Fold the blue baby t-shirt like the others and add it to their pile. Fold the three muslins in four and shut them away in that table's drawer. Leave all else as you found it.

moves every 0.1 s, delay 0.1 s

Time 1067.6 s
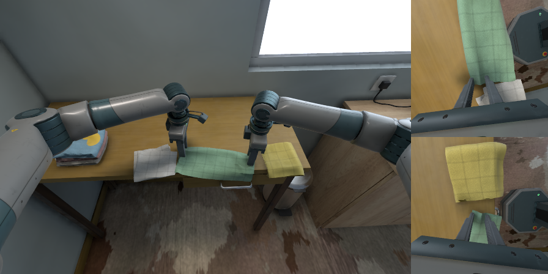C549 R535662361500600501484501401032e609588319 L470662370500600500489500401033e397586326 E497549

R500503501
R501503501501500500496 L499502497500500500496
R501503501 L499502496
R501503501500501500494 L499502496500500500495
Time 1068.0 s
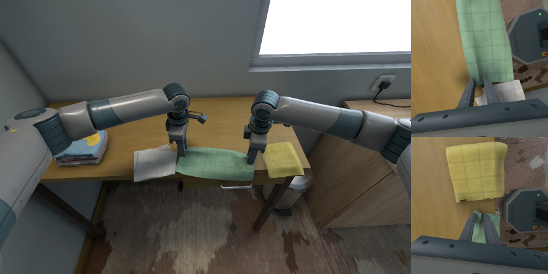C549 R535662361500600501484501401025e609588319 L469662370500600500489500401024e397586326 E497549

R501503501 L499502496
R501503501501500500496 L499502496500500500495
L499502496
R501503501501500499495 L498502496500500500496
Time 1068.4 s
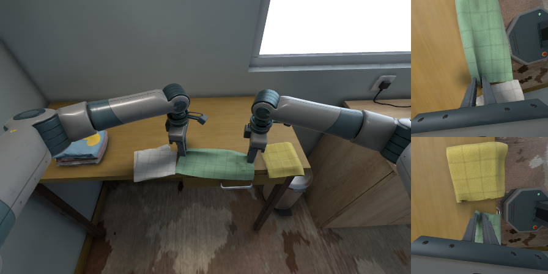C549 R535662361500600500484500401016e609588319 L470662369500600500489500401015e396586326 E497549

L498502496
R500503501500500499494 L498502496500500500494
R501503501500500500494 L498502495500500501494
R501502502 L499502495
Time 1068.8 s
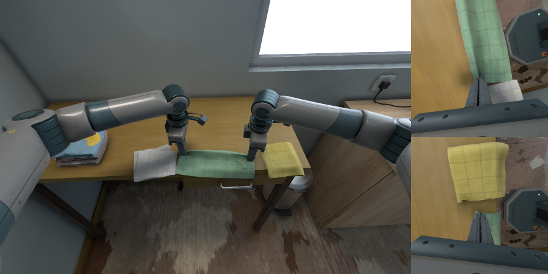C549 R535662362501600501484501401002e609588319 L469662368500600501489501401003e396587326 E497549

L499502495
hold
hold
hold
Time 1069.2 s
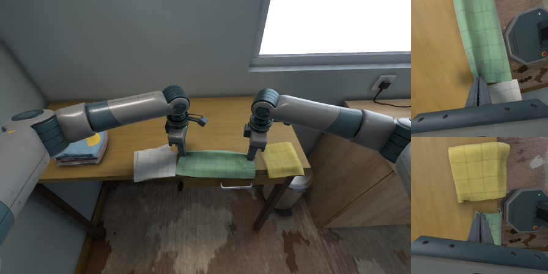C549 R535662362500600501484501401002e608588319 L469662367500600501489501401003e395587325 E497549

hold
R501497499502499499500 L499496497501499500500
R501492498504499500500 L499489496503498500500
R500484497507497500500 L499480494506497500500
R499476495509496500500 L499473492508497500500
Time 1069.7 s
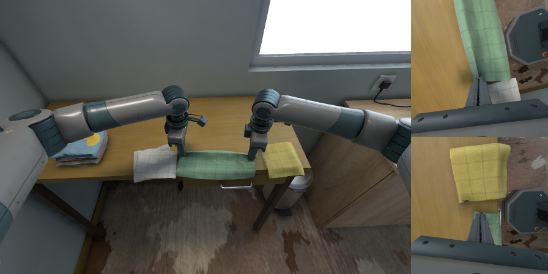C549 R536661362500600503485503401002e609587318 L469660366500600503490503401003e394586324 E497549

R499473493510495500500 L499471488510497500500
R500474492510495500500 L499472486511496500500
R499476489512495500500 L500474483513496500500
R500478486513495499500 L500476480515496500500
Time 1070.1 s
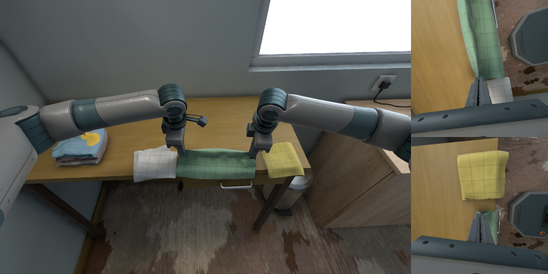C549 R536652360500599515491515402002e613584317 L469651362499599515494515401002e390583324 E497549

R499480482515495499500 L499479476517497500500
R500482480515495499500 L500482474517497500500
R500485479514495499500 L499487473517497500500e496503497
R500489479513495499500 L500490474516496500500
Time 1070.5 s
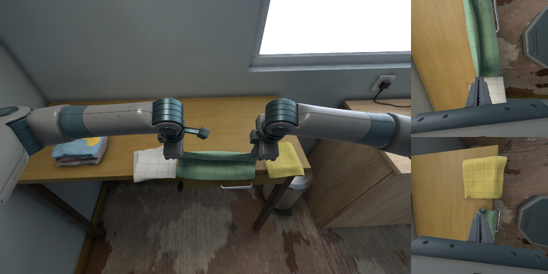C549 R536646354499595532497532405002e618583314 L469644355498594534498534406002e386582323 E497549

R499492480513496499500 L500493475515496499500
R499494481512496499500 L501495477514497499500
R499495483510496499500 L500497480512497499500
R500497486508497499500 L500497484509498499500
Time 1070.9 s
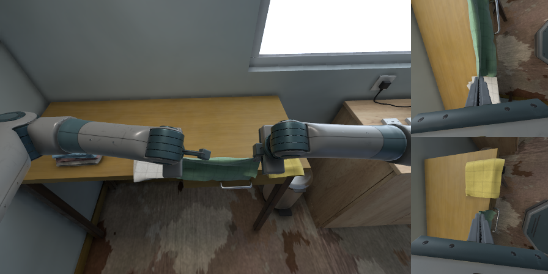C549 R535643348498589546502546411002e621585311 L469642347498586551502551414002e386585322 E497549

L500498489506499500500
hold
hold
hold
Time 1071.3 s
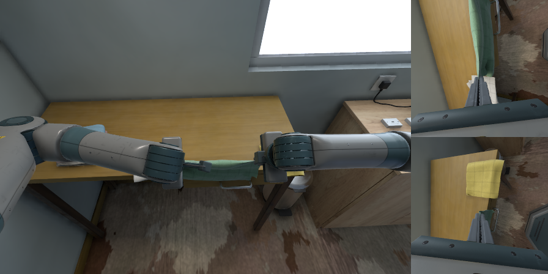C549 R536643346498586551504551414002e621587309 L469641344497583556504556418002e388588322 E497549

hold
hold
hold
R499499498
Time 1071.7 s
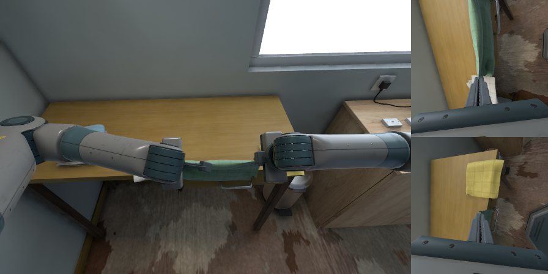C549 R536643345498586551504551414002e621587309 L469642344497583556503556417002e388588322 E497549

hold
R498499499
R499499499
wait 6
R499498503499500499500 L499499503498500500500
R499497506496500499500 L499499506495500499500
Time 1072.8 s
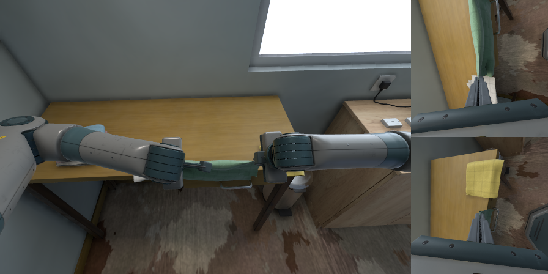C549 R535643345498586551504551414002e621587309 L469642344497583556503556417002e388588322 E497549

R498496512493500499500 L498498511492500499500
R498496516491500500500 L498497515489500499500
R498496518489500500500e495484511 L498497518488500499500
R498497519489500500500e493484512 L499498519487500499500
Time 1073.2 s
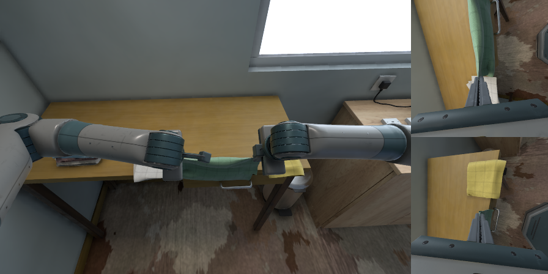C549 R535642349499589545504545411002e620584311 L469641347497587549504549413002e387585322 E497549

R498497520488500500500 L499498519487500499500
R498497520488500500500 L499498519486500499500
R498498521488500499500 L499499519486500499500
R498499521488500499500 L499499520486500499500
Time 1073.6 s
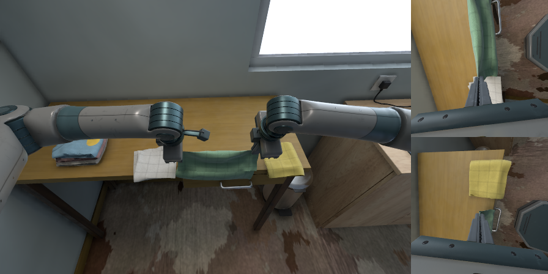C549 R535642356499595531504531405002e618579315 L469641354498594535504535406002e386581323 E497549

R497500521487500500500 L499500521486500499500
R498501521487500500500 L499501521485500499500
R498502520487500500500 L499502520485500499500
R498503519488500499500 L499503519486500499500
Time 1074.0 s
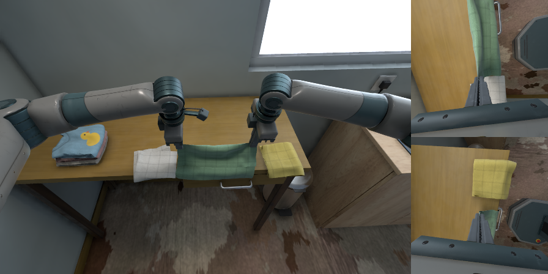C549 R534642364500599516505516401002e613577320 L468641361499598518504518402002e388578325 E497549

R498503517490500499500 L499503516488499499500
R498502513492500500500 L499502513491500499500
R499501507 L500500507495500499500
hold
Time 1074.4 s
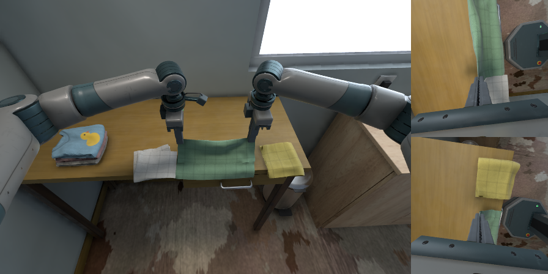C549 R534643370500600503505503400002e607576324 L468643367500600502505502400002e393578327 E497549

R499499500 L500499500
hold
hold
hold
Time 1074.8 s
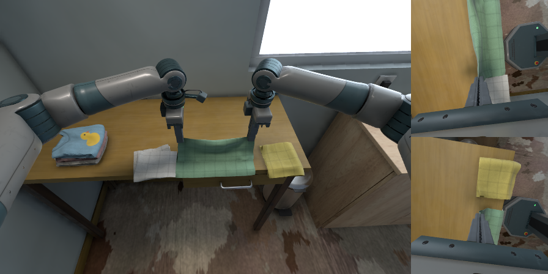C549 R534643371500600501505501400002e606576325 L468643368500600500505500400002e394578327 E497549

hold
R500499499
R500499499500500499500
hold
R500499500
hold
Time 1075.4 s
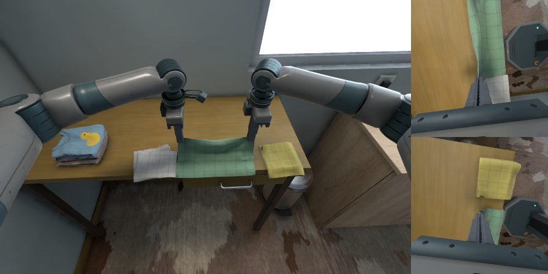C549 R534644371501600501505501400002e605576325 L468643368500600500505500400002e394578327 E497549

hold
hold
R499502502498500500500 L499502502498500500500
R499505506496500500500 L499506505496500500500
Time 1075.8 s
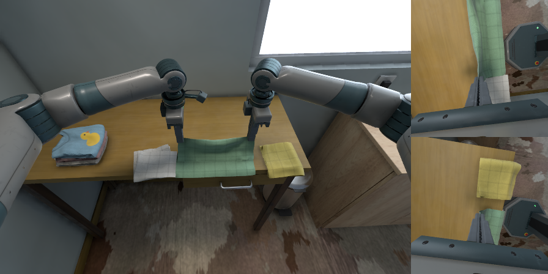C549 R534644371501600501505501400002e605576325 L468643368500600500505500400002e394578327 E497549

R499510510494500500500 L499511509494500500500
R499513513493500500500 L499514512493500500500
R499514513492500500500 L499516512492500500500
R499514512492500499500 L499516511492500499500
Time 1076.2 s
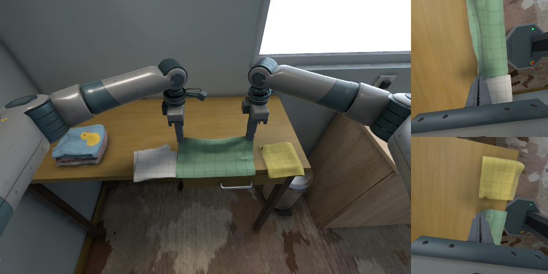C549 R534647375501600494505493400002e601577327 L468647372500600493505493400002e397579328 E497549

R499514509492500499500 L499516508492500499500
R500514507493500499500 L499515507493500499500
R499515506494500500500 L499515506494500500500
R500515505494500500500 L499515505494500500500
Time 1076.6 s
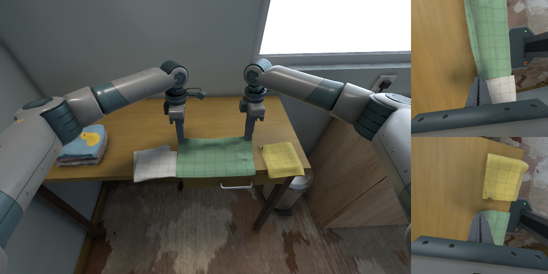C549 R534653378501599484505484401002e595579330 L468653375501598483505483402002e404581329 E497549

R499513503495500500500 L500513503495500500500
R500511501496500499500 L499511501496500500500
R499507499 L499508498
R500504496 L499505496
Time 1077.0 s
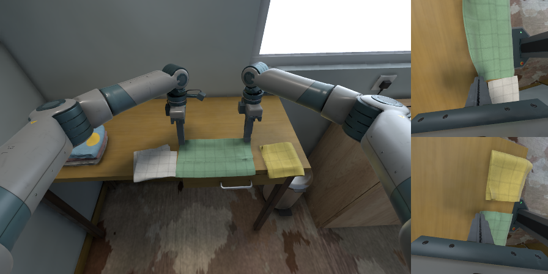C549 R533657380501597477505477403002e589582331 L468657376501597477504476403002e409583330 E497549

R500503494 L499503494
R500503492 L499503492e499500500
R500503491 L499503491
R500502490 L499502490
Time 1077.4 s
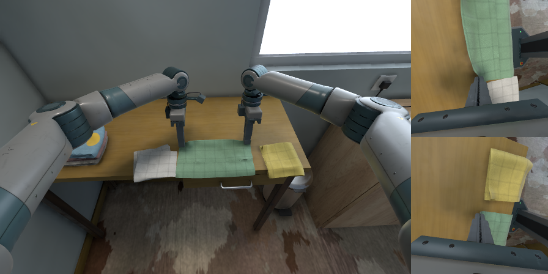C549 R533659378502597477505477403002e589583331 L468659375501597476505476403002e408584329 E497549

R499501489 L500503489
R499501489 L500501489
R499500489499500500500 L500500489
R500499489 L499499489
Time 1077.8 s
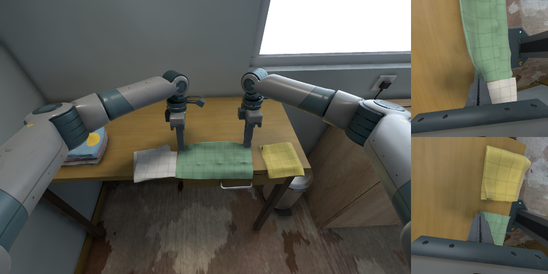C549 R533660375502597478505477403002e591584330 L468660371501597477505477403002e406585329 E497549

R500499490 L500499490
R501499491 L500499491
L500499494499500500500
hold
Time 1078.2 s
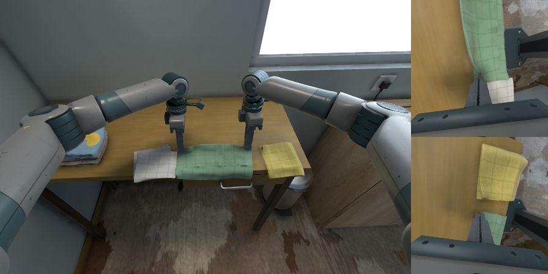C549 R534660372502597477505477403002e593584329 L468660369501597477505477403002e404586328 E497549

hold
hold
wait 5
R499493503502500500500 L500494502502500500500
R499487508504500501500 L500488506504500500500
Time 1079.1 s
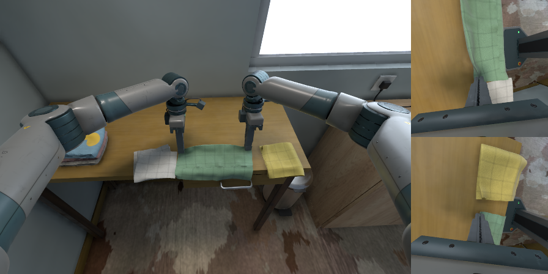C549 R534660372502597477505477403002e594584328 L468660368501597476505476403002e404586328 E497549

R499480512506500501500 L500481510506500500500
R500477513507500500500e503485503 L499477510508500500500
R499475509508500500500 L499474508509500500500
R500475506509500500500 L499474504509500500500
